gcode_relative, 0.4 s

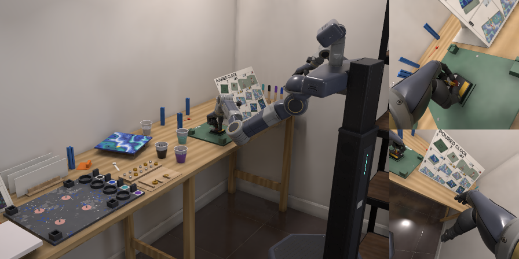R 372 -278 262, 0 0 -100, 100 0 0, 96, tips 15 -12 123, 21 106 124, 4 106 125, -13 107 122, -28 104 102. L 635 124 27, 0 0 -100, -94 34 -1, 9, tips 17 -30 107, 18 -63 108, 6 -44 64, -10 -42 57, -22 -41 52. Base. Camera -948 1821 934, 67 -65 -36, -69 -72 0

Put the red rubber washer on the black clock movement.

T2 G91 G1 X0.1 Y-0.3 Z-0.6 A0.0 B0.0 C0.0 S4.8
T2 M100 (thumb) 0.2 1.6 1.1
T2 M100 (index) -0.4 -1.3 0.5
